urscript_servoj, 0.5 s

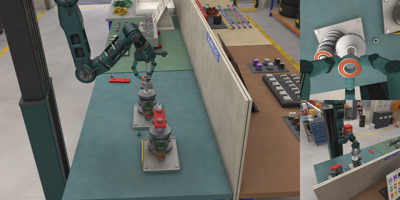R joints 6 -1 136 27 -103 150, 374 19 251, 0 1 -100, -79 -61 0, 37, tips 0 -27 151, 23 13 151, -23 13 152. Torso joints 828. Base. Camera 201 -1336 914, 12 86 -50, 99 -16 -4
servoj([0.1057, -0.0125, 2.3736, 0.4799, -1.7919, 2.6238])
rq_move(191)
set_thumb([0.000, -0.027, 0.151])
set_index([0.023, 0.013, 0.151])
set_middle([-0.023, 0.013, 0.152])
set_torso([0.828])
set_base([0.000, 0.000, 0.0000])

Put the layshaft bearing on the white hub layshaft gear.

servoj([0.1124, -0.0159, 2.3620, 0.4729, -1.7799, 2.6120])
rq_move(217)
set_thumb([0.000, -0.013, 0.146])
set_index([0.007, 0.004, 0.143])
set_middle([-0.005, 0.001, 0.143])
set_base([0.000, 0.000, 0.0002])
